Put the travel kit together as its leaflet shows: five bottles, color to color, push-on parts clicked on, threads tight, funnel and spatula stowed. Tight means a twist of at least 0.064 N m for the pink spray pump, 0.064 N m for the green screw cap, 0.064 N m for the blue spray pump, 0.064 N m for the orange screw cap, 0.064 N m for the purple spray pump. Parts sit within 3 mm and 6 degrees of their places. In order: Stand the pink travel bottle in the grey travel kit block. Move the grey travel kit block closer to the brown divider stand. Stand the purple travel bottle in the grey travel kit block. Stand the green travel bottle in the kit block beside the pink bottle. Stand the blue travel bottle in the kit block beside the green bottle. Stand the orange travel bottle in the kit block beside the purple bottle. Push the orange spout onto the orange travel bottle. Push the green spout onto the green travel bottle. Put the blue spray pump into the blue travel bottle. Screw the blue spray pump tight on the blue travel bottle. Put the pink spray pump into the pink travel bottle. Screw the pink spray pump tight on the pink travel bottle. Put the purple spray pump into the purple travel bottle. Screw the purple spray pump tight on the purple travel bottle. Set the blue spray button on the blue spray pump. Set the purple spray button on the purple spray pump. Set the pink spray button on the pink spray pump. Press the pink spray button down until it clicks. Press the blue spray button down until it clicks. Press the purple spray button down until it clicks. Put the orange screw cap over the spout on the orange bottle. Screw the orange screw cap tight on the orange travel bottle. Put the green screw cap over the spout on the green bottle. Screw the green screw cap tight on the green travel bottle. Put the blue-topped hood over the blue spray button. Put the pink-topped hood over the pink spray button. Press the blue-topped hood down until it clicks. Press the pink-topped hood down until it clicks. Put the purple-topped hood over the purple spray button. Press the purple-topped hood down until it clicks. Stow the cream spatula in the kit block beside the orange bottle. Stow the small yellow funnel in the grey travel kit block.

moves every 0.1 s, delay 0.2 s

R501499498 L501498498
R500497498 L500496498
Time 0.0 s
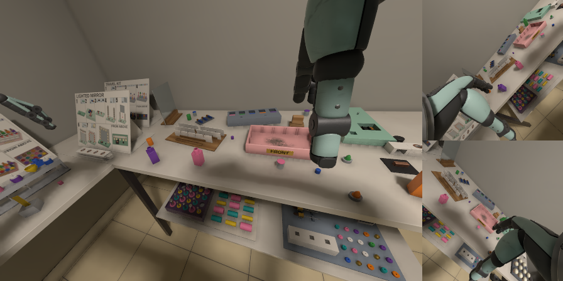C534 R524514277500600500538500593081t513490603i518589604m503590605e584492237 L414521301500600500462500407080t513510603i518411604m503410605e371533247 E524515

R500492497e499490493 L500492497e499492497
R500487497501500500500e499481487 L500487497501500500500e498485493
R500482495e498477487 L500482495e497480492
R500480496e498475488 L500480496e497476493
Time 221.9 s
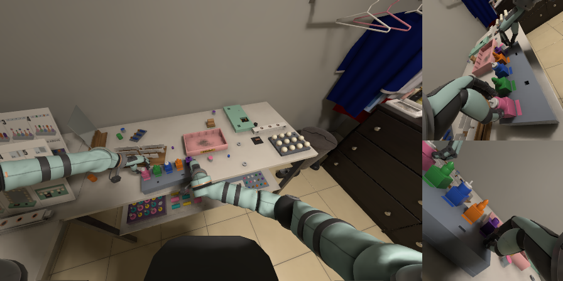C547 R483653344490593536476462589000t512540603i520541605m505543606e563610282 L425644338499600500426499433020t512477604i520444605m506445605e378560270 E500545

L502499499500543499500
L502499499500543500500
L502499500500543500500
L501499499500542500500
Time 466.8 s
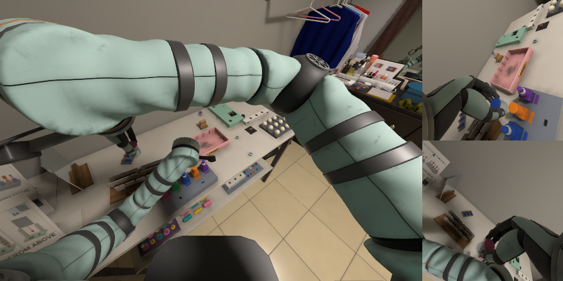C547 R462555300500600501454500589019t512522605i520553605m505553605e543526307 L485620335501600500521500402018t513476605i520446606m505445606e440614277 E500545

hold
Rt501510498
hold
L500498499
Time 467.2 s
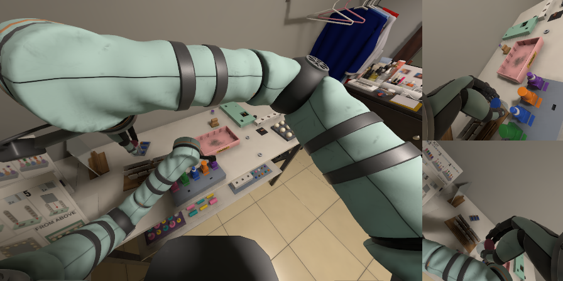C547 R462555300500600500454500589019t512522605i520553605m505553605e540527307 L485620335500600500521500402018t513476605i520446606m505445606e438614275 E500545

hold
hold
hold
L501499500
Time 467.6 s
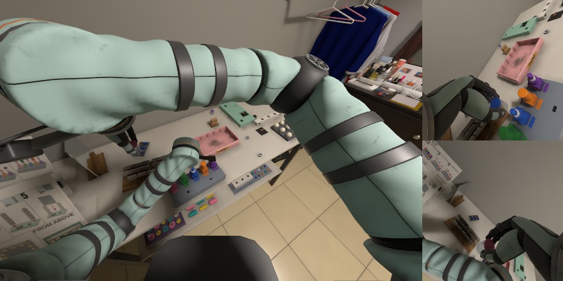C547 R462555300500600500454500589018t512522605i520553605m505553605e540526307 L485620335500600500521500402018t513476605i520446606m505445606e438614274 E500545

hold
hold
L500507499
L500515499
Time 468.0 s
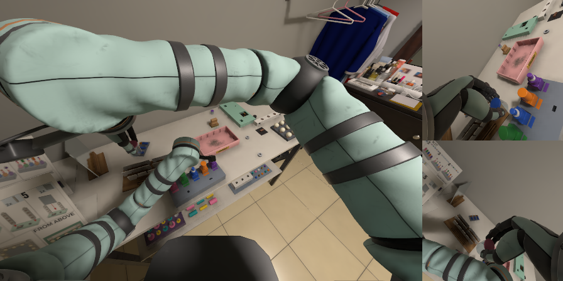C547 R462555300500600500454500589018t512522605i520553605m505553605e540526307 L485620335500600500521500402018t513476605i520446606m505445606e438614274 E500545

L500516500
L500514500
L500508500
hold
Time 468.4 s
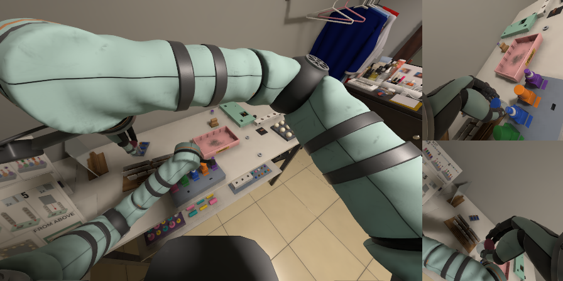C547 R462555300500600500454500589018t512522605i520553605m505553605e540526307 L485627336500600500521500402018t513476605i520446606m505445606e435614274 E500545

hold
hold
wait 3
L500502499
L500505499
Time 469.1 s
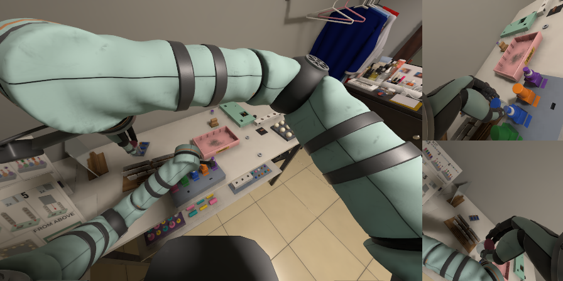C547 R462555300500600500454500589018t512522605i520553605m505553605e540526307 L485628336500600500521500402018t513476605i520446606m505445606e433614274 E500545

L500506499
L500506499
L500507499e493498501
L501508499
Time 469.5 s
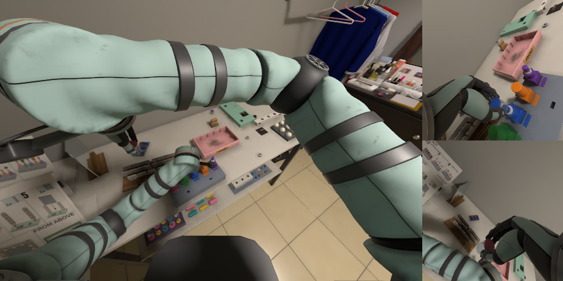C547 R462555300500600500454500589018t512522605i520553605m505553605e540526307 L484631336500600500521500402018t513476605i520446606m505445606e432614273 E500545

L501506499
L501504499
L501503499
L501503499
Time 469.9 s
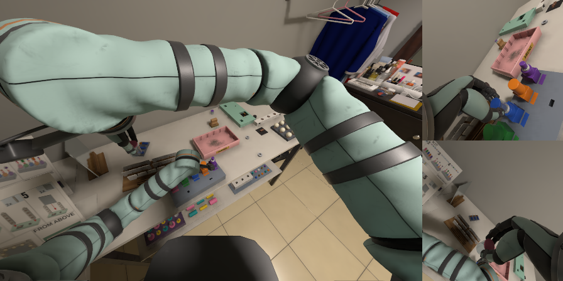C547 R462555300500600500454500589018t512522605i520553605m505553605e540526307 L484634336500600500521500402018t513476605i520446606m505445606e430614273 E500545

hold
hold
hold
Lt499495499i500502500m500504499
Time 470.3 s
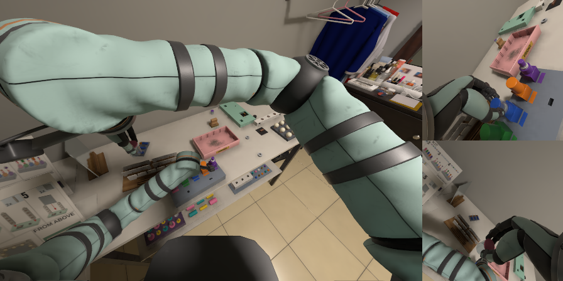C547 R462555300500600500454500589018t512522605i520553605m505553605e540526307 L484636336500600500521500402018t513476605i520446606m505445606e430614273 E500545

Lt500501500i500501500m500501500
Li500499500m500499500
Lt500501500i500498500m500498500
Lt500501500i500497500m500497500
Lt500502500i500497500m500497500
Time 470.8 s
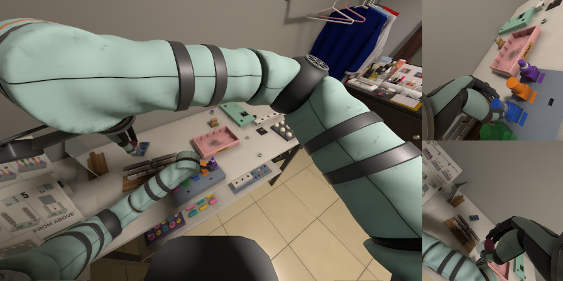C547 R462555300500600500454500589018t512522605i520553605m505553605e540526307 L484636336500600500521500402021t513479605i520445606m505445606e430614273 E500545

Lt500505500i500495500m500495500
Lt500504499m500497499
Lt500502499
hold
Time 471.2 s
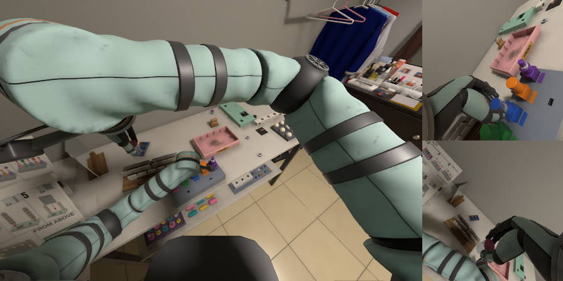C547 R462555300500600500454500589018t512522605i520553605m505553605e540526307 L484636336500600500521500402026t513480605i520442606m505441606e430614273 E500545

hold
hold
L501496499
L501490499i500501499
L501486498
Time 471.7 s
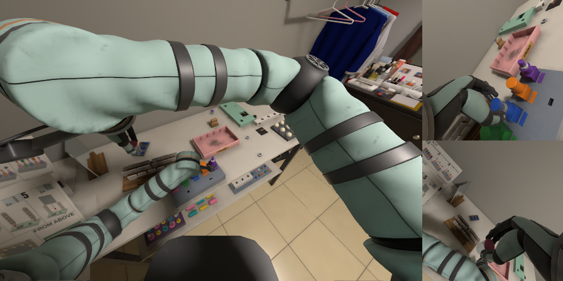C547 R462555300500600500454500589018t512522605i520553605m505553605e540526307 L484636336500600500521500402031t513482604i520439606m505439605e430614273 E500545

L501486498
L501490499
L501495499
hold
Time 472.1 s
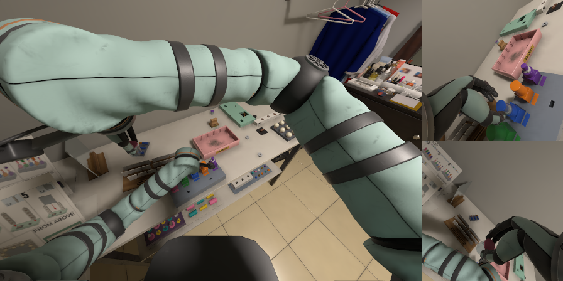C547 R462555300500600500454500589018t512522605i520553605m505553605e540526307 L484631336500600500521500402030t513482604i520440605m505439605e431614273 E500545

hold
L501498499t500496500i500504500m500504500
hold
Lt500496500m500504500
Lt500496500i500504500m500504500
Li500504500m500504500
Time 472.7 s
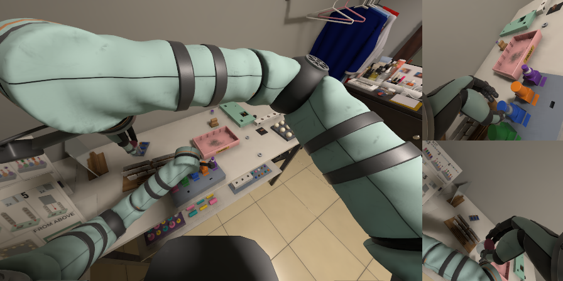C547 R462555300500600500454500589018t512522605i520553605m505553605e540526307 L484630335500600500521500402025t513480604i520443605m505442605e432614273 E500545

Lt500497500m500504500
Lt500497500i500504500m500504500
Lt500496500i500504500m500504500
Lt500496500i500504500m500505500
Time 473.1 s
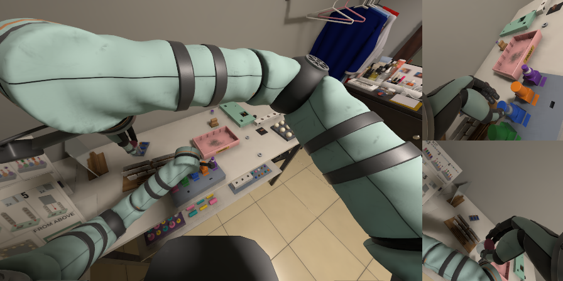C547 R462555300500600500454500589018t512522605i520553605m505553605e540526307 L484630336500600500521500402016t513476604i520447605m505447605e432614273 E500545

Lt500496500i500504500m500505500
Lt500496500i500504500m500505500
Lt500496500i500504500m500505500
Lt500496500i500505500m500505500
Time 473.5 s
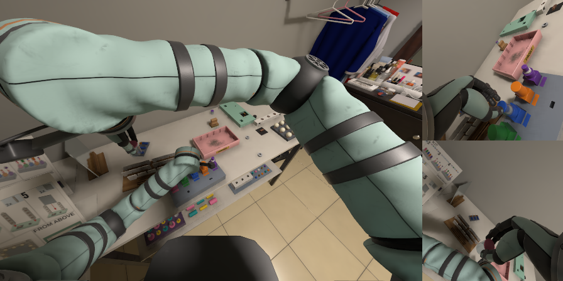C547 R462555300500600500454500589018t512522605i520553605m505553605e540526307 L484630336500600500521500402007t513471604i520452605m505453605e432614273 E500545

Lt500496500i500505500
L501501499t499496500
L501504499t499496500
L501506499t500498499i499502499m500502499e495498502
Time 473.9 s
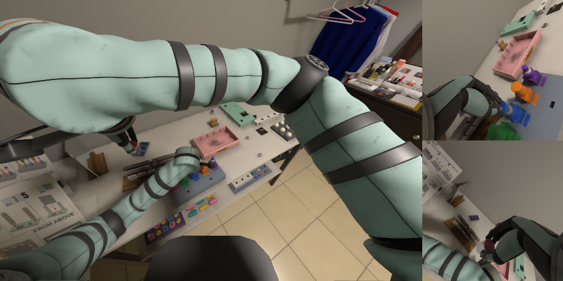C547 R462555300500600500454500589018t512522605i520553605m505553605e540526307 L484631336500600500521500402000t513467604i521457605m505458605e432614273 E500545

L501506499t501493497i498504498m499504498
L500505499t501494498i499504499
Rt501510497m500496499 L500508499t501490497i499505499m499505498
L500510499t501487495i498506498m500506497
